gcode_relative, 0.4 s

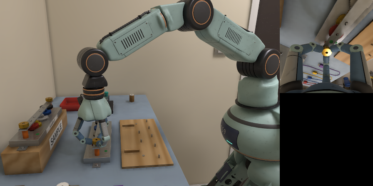R 595 221 909, 1 0 -100, -99 -11 -1, 19, tips 0 -17 131, 16 9 133, -15 8 132. Base. Camera 507 792 1236, -7 -96 -28, -100 7 1

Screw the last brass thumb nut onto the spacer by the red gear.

G91 G1 X0.1 Y0.0 Z-3.7 A0.0 B0.0 C0.0 S3.9
